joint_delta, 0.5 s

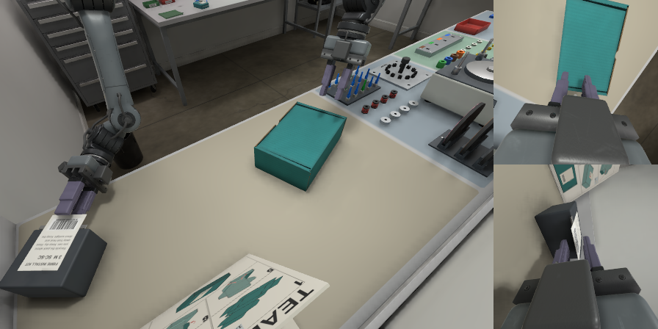R joints -20 12 4 39 49 45 -33, 203 -560 76, 82 -56 -10, 8 -6 99, 30. L joints 5 40 -50 110 -44 -42 33, 303 93 163, 17 -39 -91, -94 -35 -2, 29. Torso joints 684. Camera 634 -366 496, -57 33 -75, 55 83 -5

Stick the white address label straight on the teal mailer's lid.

R499506494507494487501470
